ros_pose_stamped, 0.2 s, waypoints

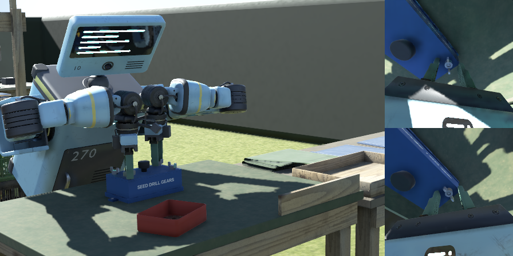R 417 -87 85, -1 1 -100, 85 -52 -1, 44. L 342 79 86, 0 1 -100, -60 80 0, 44. Base. Camera 1896 -1136 490, -74 65 -15, 66 75 -2
right_pose: {position: {x: 0.4173, y: -0.0866, z: 0.0852}, orientation: {x: -0.871, y: -0.490, z: 0.001, w: 0.004}}
right_gripper: {position: 0.0437}
left_pose: {position: {x: 0.3420, y: 0.0787, z: 0.0857}, orientation: {x: -0.318, y: 0.948, z: 0.003, w: 0.002}}
left_gripper: {position: 0.0437}
base: {forward: 0.0000, left: 0.0000, turn_left: 0.000}

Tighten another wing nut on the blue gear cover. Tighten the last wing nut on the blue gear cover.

right_pose: {position: {x: 0.4177, y: -0.0862, z: 0.0850}, orientation: {x: -0.872, y: -0.490, z: 0.003, w: 0.005}}
left_pose: {position: {x: 0.3418, y: 0.0789, z: 0.0856}, orientation: {x: -0.318, y: 0.948, z: 0.002, w: 0.003}}
base: {forward: 0.0001, left: 0.0000, turn_left: 0.000}
